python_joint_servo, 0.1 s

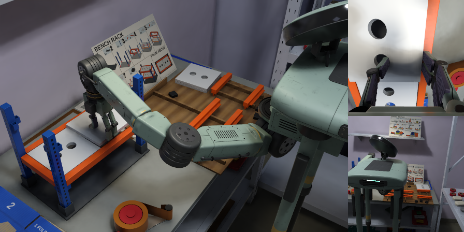R joints -67 105 79 78 75 104 79, 733 252 182, -2 -3 -100, -100 5 1, 67. Torso joints 616. Base. Camera -3 942 1043, 42 -65 -63, -83 -56 2
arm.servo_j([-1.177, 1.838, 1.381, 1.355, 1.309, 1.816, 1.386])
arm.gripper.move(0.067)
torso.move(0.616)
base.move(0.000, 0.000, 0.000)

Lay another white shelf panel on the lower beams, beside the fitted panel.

arm.servo_j([-1.182, 1.828, 1.383, 1.374, 1.311, 1.804, 1.375])
arm.gripper.move(0.058)
